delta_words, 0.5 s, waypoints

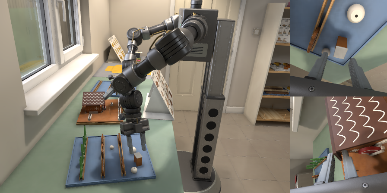R -220 519 1232, -60 48 -64, -6 77 64, 18. L -13 553 768, 15 94 -31, 90 0 44, 45. Base. Camera 636, 1 38 92, 100 -3 0

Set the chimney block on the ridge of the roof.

R right 26 up 23 away 24 tipaway 1 ccw 3 tipright 1 L away 1 tipaway 0 B500500500
